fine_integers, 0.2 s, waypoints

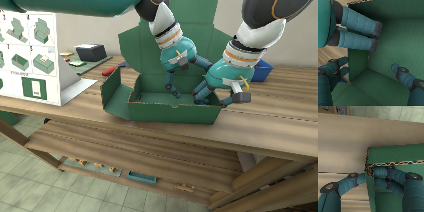R 448 -128 29, 20 1 -98, 0 100 1, 4, tips 0 -10 129, 12 11 130, -12 11 130. L 499 -77 62, 8 -51 -86, -7 86 -51, 88, tips 0 51 145, 12 -54 146, -12 -54 146. Base. Head 4 40. Camera 192 6 240, 76 5 -65, 7 -100 0
44780,-12767,2852,-36,29386,214,388,0,-978,12865,1151,1096,12998,-1152,1144,12996,49933,-7721,6209,-1366,29720,-8179,8786,0,5120,14540,1151,-5391,14558,-1152,-5362,14551,0,0,0,716,7046

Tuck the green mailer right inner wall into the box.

44826,-12726,2959,-48,29394,220,0,0,-377,12565,1152,296,12450,-1152,596,12748,49909,-7393,4851,-1230,29937,-7933,7585,0,5088,14542,1152,-4950,14636,-1152,-4978,14643,-12,-2,-1,708,7029
